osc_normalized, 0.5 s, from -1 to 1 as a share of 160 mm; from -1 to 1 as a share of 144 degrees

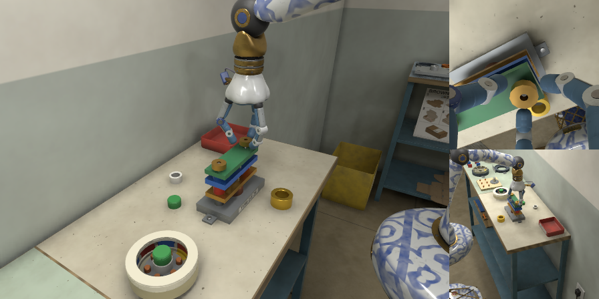R 531 54 128, 0 0 -100, -84 -54 0, 39, tips 0 -28 146, 24 13 146, -24 14 147. Base. Camera 252 610 431, 46 -75 -47, -86 -52 0

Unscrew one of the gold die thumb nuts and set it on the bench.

[-0.003, 0.000, -0.008, 0.000, 0.000, -0.199, 0.60, 0.000, 0.032, 0.000, -0.029, -0.012, 0.001, 0.033, -0.018, 0.000, 0.000, 0.000, 0.000]
